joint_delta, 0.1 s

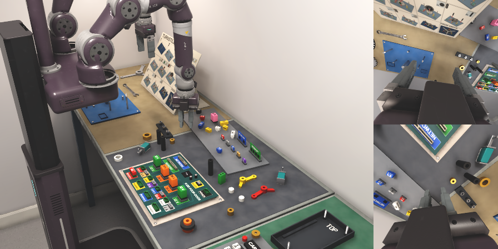R joints 4 44 26 108 0 2 125, 374 -210 97, -1 0 -100, -77 64 1, 27. L joints -7 17 15 117 0 31 7, 388 147 289, 0 0 -100, 0 -100 0, 94. Torso joints 915. Base. Camera -301 -1407 846, 43 76 -48, 86 -51 -3

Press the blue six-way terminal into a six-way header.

R440558442399506597638500 L500499500501501500498500 B500500500
